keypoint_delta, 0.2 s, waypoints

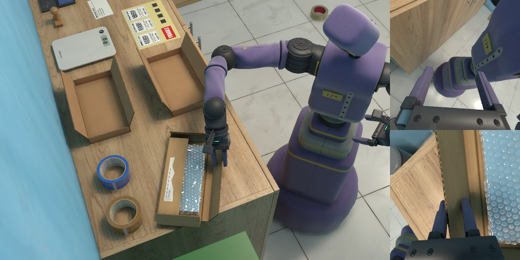R 27 1187 711, 8 87 -49, -98 15 11, 21. L 440 1084 752, -58 58 58, 56 -23 79, 68. Camera 1231, -3 82 57, 100 4 0

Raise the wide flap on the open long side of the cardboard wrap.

R481499499512495502533499499 L500500499
